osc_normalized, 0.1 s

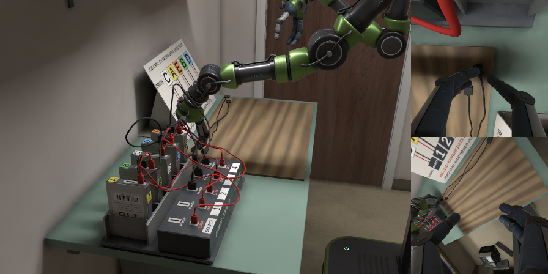R 473 -120 313, 27 27 -92, -52 -77 -38, 70, tips 0 -44 145, 12 43 146, -12 43 146. L 705 300 51, -4 5 -100, 100 -6 -4, 20, tips 0 22 146, 12 -8 147, -12 -21 146. Base. Camera 310 1529 690, 25 -87 -43, -96 -27 -2

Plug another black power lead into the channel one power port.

[0.001, 0.002, 0.000, 0.000, 0.000, 0.000, -0.10, 0.000, 0.000, 0.000, 0.000, 0.000, 0.000, 0.000, 0.000, 0.000, 0.002, 0.001, -0.027, 0.000, 0.000, 0.000, 0.69, 0.000, 0.000, 0.000, 0.000, 0.000, 0.000, 0.000, 0.000, 0.000, 0.000, 0.000, 0.000]
